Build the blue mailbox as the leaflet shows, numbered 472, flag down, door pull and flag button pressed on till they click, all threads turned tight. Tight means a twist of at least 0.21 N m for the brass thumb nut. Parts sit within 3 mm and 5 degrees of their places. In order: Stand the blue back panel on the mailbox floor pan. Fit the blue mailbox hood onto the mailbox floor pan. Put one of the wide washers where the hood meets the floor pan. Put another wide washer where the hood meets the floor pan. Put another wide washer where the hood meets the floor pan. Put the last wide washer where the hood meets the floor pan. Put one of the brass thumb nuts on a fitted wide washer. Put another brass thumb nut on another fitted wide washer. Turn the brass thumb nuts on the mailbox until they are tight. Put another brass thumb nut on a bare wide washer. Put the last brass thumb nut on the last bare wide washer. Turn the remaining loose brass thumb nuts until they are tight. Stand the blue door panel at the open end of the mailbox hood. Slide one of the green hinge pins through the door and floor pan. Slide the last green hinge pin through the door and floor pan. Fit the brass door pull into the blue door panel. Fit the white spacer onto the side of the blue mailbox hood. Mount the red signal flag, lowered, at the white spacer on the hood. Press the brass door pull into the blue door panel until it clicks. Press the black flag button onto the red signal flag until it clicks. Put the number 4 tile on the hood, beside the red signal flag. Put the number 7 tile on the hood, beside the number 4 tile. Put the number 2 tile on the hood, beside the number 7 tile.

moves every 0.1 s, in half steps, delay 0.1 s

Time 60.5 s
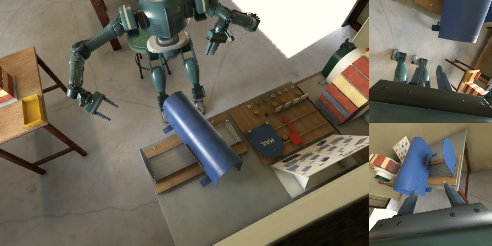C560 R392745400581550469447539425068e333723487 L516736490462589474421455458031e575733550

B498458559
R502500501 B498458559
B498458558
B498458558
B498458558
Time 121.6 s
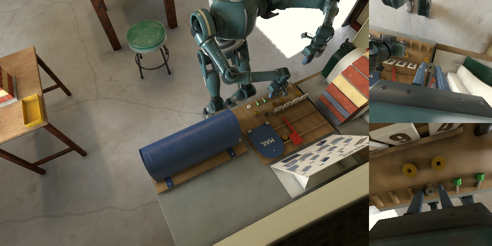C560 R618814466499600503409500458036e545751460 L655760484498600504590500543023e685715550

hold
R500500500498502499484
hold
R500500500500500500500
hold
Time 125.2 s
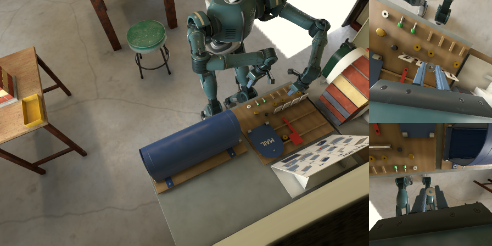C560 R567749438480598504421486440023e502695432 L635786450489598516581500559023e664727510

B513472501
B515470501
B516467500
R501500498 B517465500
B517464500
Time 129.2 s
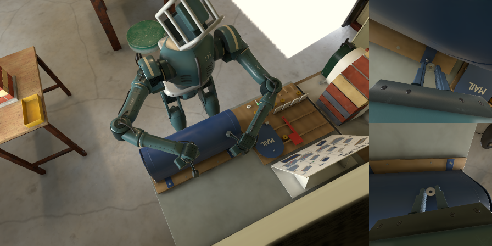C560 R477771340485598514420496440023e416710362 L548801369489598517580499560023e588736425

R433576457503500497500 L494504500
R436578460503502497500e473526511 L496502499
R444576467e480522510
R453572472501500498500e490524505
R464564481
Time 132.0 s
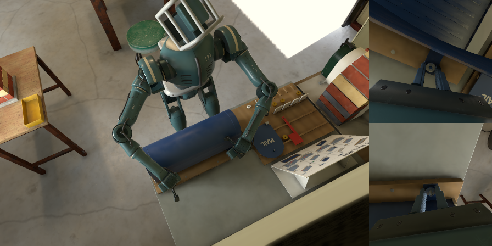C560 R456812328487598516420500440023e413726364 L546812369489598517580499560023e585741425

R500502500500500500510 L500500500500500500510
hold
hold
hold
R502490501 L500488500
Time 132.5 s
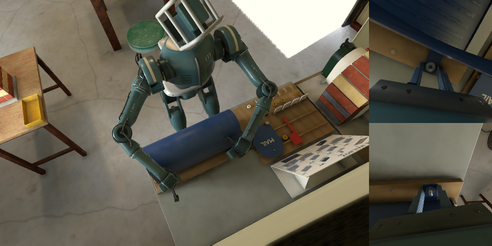C560 R456812327487598516420500440033e413726364 L546812369489598517580499560033e585741425

R502470501 L500468500
R503440499499492497500 L506444496497492501500e518470502
R510412497498478499500 L517428493496476501500e532462511
R518396498498466499500 L534424495493466502500e545464522
R527398503500462500500 L549434505495462502500e555470537
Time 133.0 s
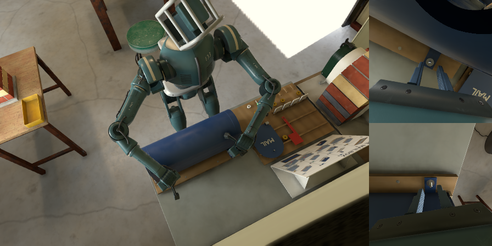C560 R457798327486598514427499432033e410718364 L549799368487598513573501569033e592734427

R529402508500462500507 L562446518495462502507
R534406512500462500500 L568460531495462502500
R539410516498462499500 L569476544494464504500
R545414522498462499500 L568488554494464506500
R549420528500462500500 L564496559495464507500
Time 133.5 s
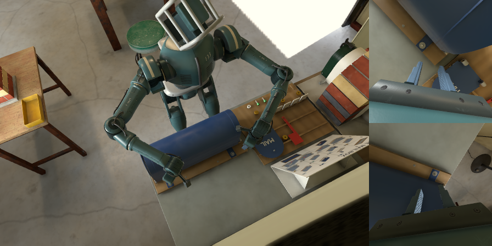C560 R465775330484598508452499412040e411711364 L563789374482598502548507587040e605731440

R554426532500462500500 L561502562495462507500
R559434536499462497500e530466494 L546504548498470506500
R564444542499462497500e536464494 L523502525499486502500
R568456548501462498500e543472492 L504502506
R572468549500462500500
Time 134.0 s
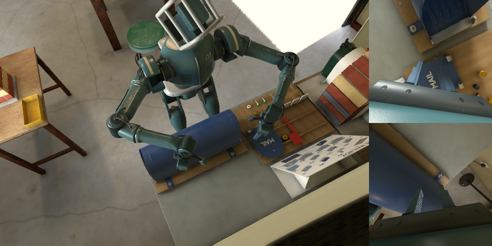C560 R482755340483599499488497401040e421700362 L576788387478597493523512597040e616731461

R575478550499462497500
R579488554499462497500
R561496543499470497500
R531500522
hold
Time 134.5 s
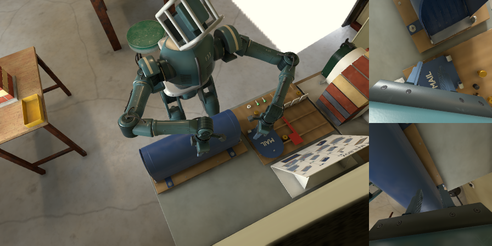C560 R499751353485599493519496402040e433698360 L576789387478597493523512597040e615731460

hold
hold
B500501500
B498504500
B496508500
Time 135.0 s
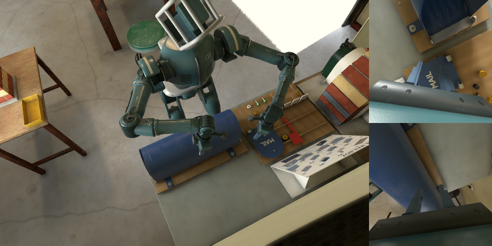C560 R499751353486599494519496402040e433698361 L576789387478597494523512597040e616731461

B495512500
B493515500
B491519500
B489523500
B488526500
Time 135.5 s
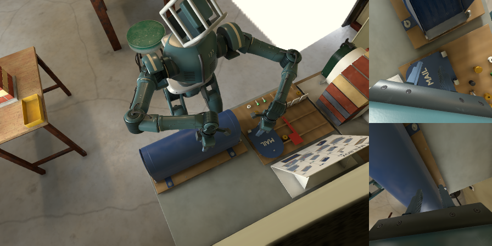C560 R505751359486599494519496402040e439698368 L582789394478597494523511597040e622731468

R502500501 L502500501 B487529500
B486532500
B485534500
B484536499
B483537499
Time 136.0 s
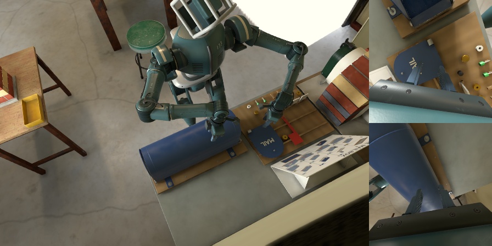C560 R517751373486599493519496402040e451698382 L594789407478597494523512597040e634731482

B482538500
B482539500
B482540500
B482540500
B482539500
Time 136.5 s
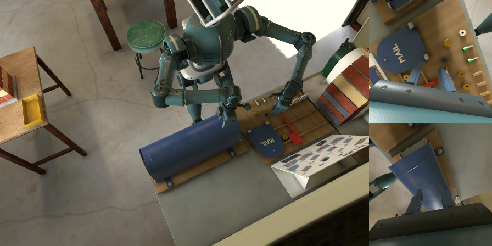C560 R530751388486599494519496402040e463698396 L607789423478597494523512597040e646731496

B483538500
B484536500
B484535500
B485533499
B486530499
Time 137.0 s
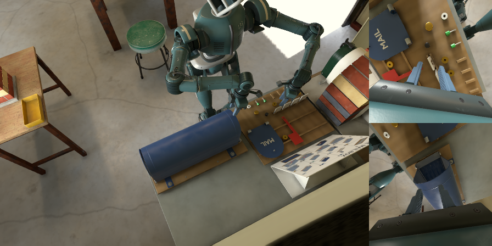C560 R545751406486599494519496402040e480698416 L622789441478597494523512597040e663731515

B488527500
B489524500
B490521500
B492518500
B494514500
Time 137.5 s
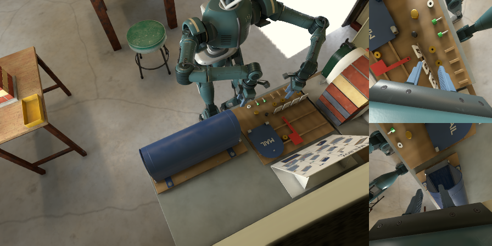C560 R554751417486599493519496402040e488698426 L631789452478597494523512597040e671731526

B496510500
B497506500
hold
hold
hold
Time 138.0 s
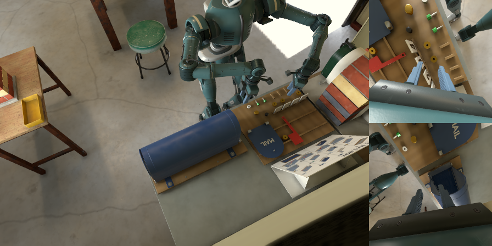C560 R557751421486599493519496402040e491698428 L634789455478597493523512597040e674731528

hold
hold
R533508520498484499500 L525506526499484504500
R564516540499468497500 L550512550497470508500
R581524552498462499500 L567518562495462509500
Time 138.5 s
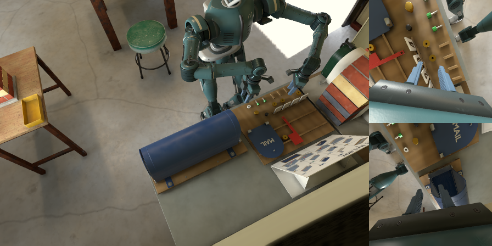C560 R563752424487599491529495405040e496699428 L639790460477597490513513598040e676731536

R578532549497462497500 L567520556496462511500
R572540543497462497500 L569528544498464512500
R571544540497462497500 L570536531498464512500
R571550538497462497500 L561554513498464512500
R569554538497462497500 L547564500499460515500
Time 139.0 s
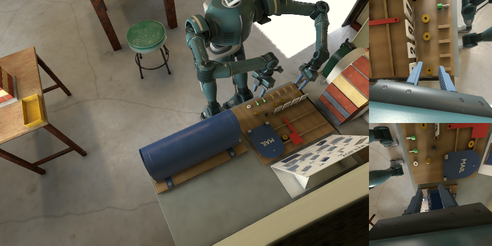C560 R583763436493599485560492421040e514704429 L657799470472594478478516596040e678730555

R567558532498462495500 L525546494510436519500
R567560532496462494500 L510516497522418521500e501498498
R564562529496462494500 L499500497520440516500
R563564527495462496500 L498498499508476507500
R560566523494462494500
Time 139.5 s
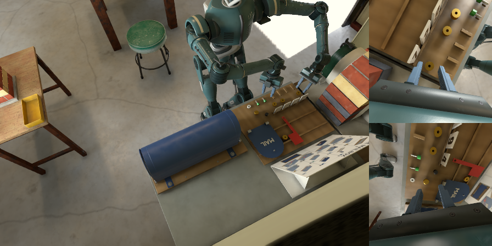C560 R600779444503598481584487446040e529712433 L660805470471592474434500575040e677731555

R558568521494462494500
R555572518494462494500
R553574517494462494500
R548578513494462494500
R541574510491458495500
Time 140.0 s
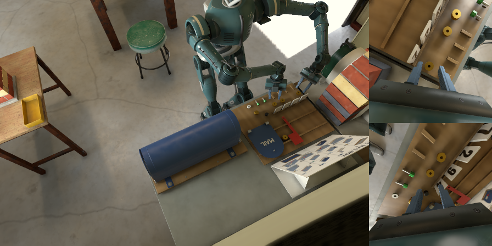C560 R615798449515596478596481479040e539723439 L660805470471592474434500575040e677731555

R524548504488434504500
R508516501483408517500
R501500498479394524500
R497500501481400523500
R498500499488436515500
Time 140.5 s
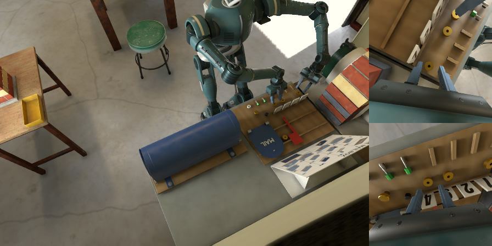C560 R618805450519595477583496555040e542723441 L660805470471592474434500575040e677731555

R500498500495474507500
hold
R500500500
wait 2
R500514500 L500514500
R499528497 L501530498500502500500
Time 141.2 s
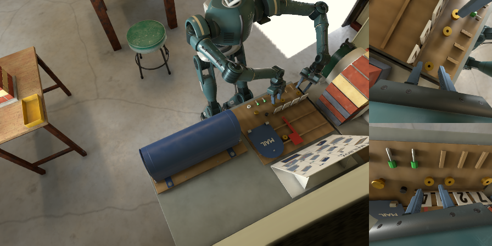C560 R618804450519596478577500564040e542722441 L660805470471592474434500575040e677731555

R498538499 L501540498
R500538500 L501538498
R500530500 L500530500
R500522500 L502522501
L499512502
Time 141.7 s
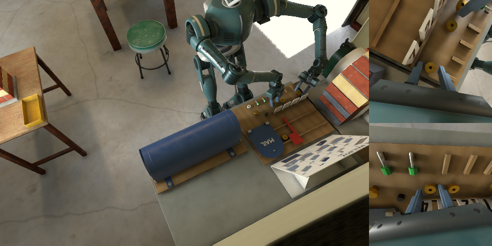C560 R618813450519596478577500564040e543728443 L660814469471592475435500576040e677735553

R500504500
L500500500
R500500500498500499483 L500500500500500500483
hold
R500500500500500500500
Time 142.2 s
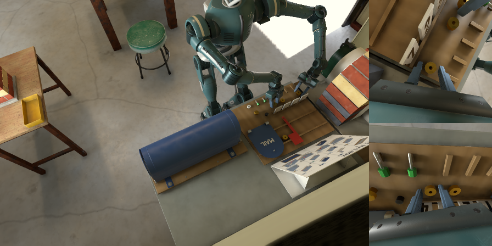C560 R618814450519595477577500564032e544728443 L660815470471592475435500576034e676735553

hold
hold
hold
R500492500500500500496 L501492498500500500496
R498478499 L501478498503498499500
R488442498497502501500 L500454500503486497500
